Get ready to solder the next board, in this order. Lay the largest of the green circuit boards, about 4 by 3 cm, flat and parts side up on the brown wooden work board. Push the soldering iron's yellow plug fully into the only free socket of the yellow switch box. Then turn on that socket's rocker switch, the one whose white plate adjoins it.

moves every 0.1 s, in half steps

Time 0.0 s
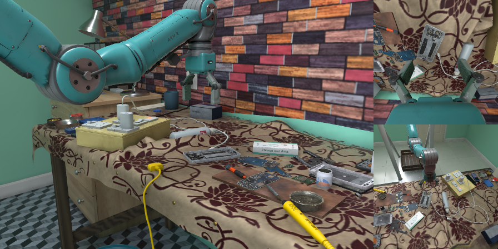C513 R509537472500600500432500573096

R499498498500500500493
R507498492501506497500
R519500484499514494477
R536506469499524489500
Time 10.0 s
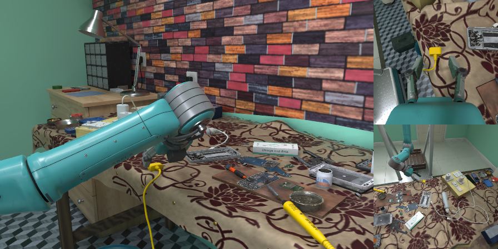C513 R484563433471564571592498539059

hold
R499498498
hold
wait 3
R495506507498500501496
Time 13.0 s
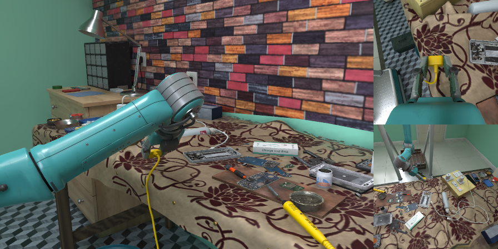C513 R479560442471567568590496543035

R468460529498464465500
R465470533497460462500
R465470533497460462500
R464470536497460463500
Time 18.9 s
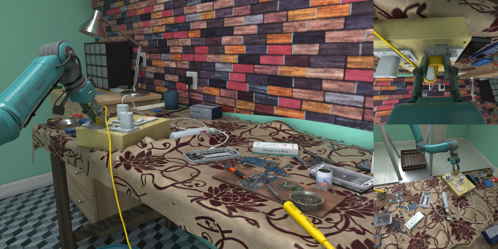C513 R430553502528583547414500551035

R499494498499500498508
hold
hold
hold
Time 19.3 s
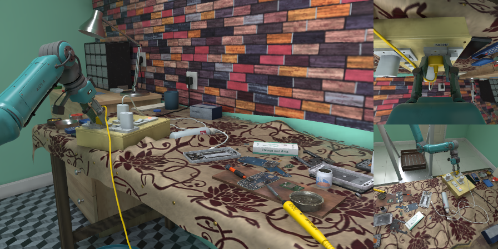C513 R430553502529583547414501551040

hold
hold
hold
R493492486
R486486476500500500494
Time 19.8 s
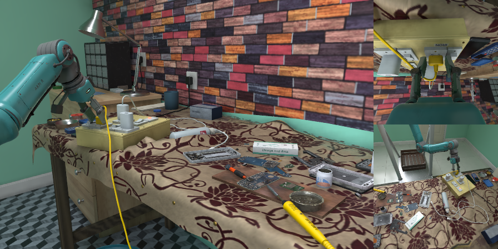C513 R428552500529583547414501551043

R476482474
R468480480500500500476
R462486505
R463492529500500500465
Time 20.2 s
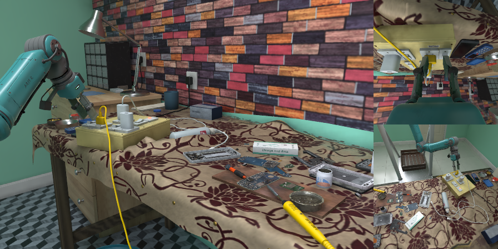C513 R422549500529583547414501551025

R477498538
R492504538500500500484
R505506529
R509504518
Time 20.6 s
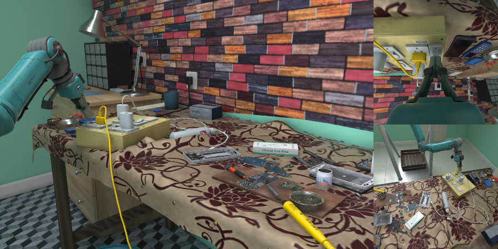C513 R420550507529584547414502551000

R506502508
hold
hold
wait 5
R501502497
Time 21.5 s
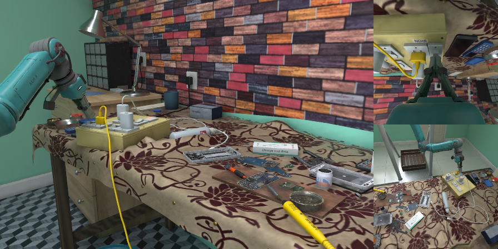C513 R421551508529584547414501551000

R501510497
R501512497
R499510498
R499508498
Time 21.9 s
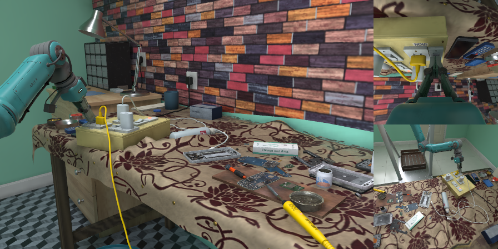C513 R421553508529583547414501551000

R499504498
hold
hold
R496488491
R488468481500500500510
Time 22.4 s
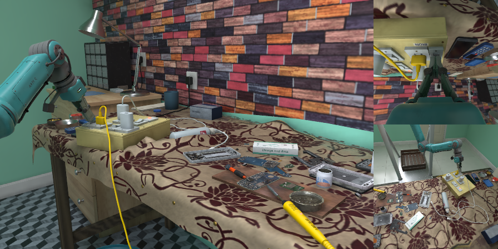C513 R420552507529583547414501551000

R482446469500500500508
R474438457500500500540
R471440450500500500540
R471446450500500500540
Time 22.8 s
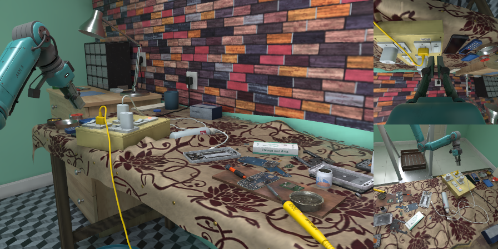C513 R415539498529583547414501551007

R476458461500500500540
R483472475498500501540
R491484487498500501540
R497492495500500500525
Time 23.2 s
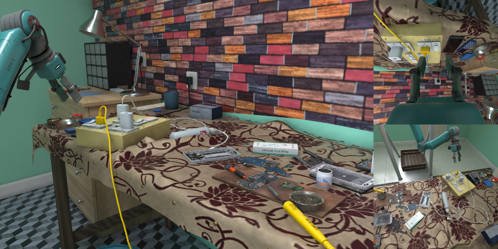C513 R412535493529584547414501551046

hold
hold
hold
hold
